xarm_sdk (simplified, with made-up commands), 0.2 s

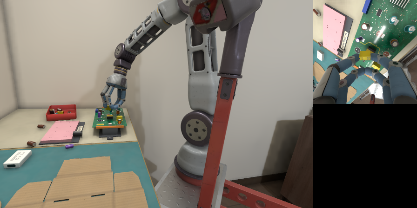R 728 29 902, 1 35 -94, -31 -89 -34, 20, tips 18 -17 147, 18 19 147, -18 5 142, -18 -6 143. Base. Camera 224 591 1129, 43 -87 -26, -88 -46 8
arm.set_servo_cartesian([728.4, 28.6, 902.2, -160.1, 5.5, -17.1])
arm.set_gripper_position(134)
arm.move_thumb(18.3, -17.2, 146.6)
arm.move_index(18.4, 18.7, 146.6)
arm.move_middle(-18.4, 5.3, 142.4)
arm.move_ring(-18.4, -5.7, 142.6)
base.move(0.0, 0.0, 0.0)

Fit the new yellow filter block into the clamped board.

arm.set_servo_cartesian([717.6, 73.7, 902.3, -168.8, 17.1, -31.1])
arm.set_gripper_position(34)
arm.move_thumb(18.3, 1.3, 138.7)
arm.move_index(18.4, -8.2, 134.4)
arm.move_middle(-18.4, -6.3, 136.6)
arm.move_ring(-18.4, 6.7, 136.6)
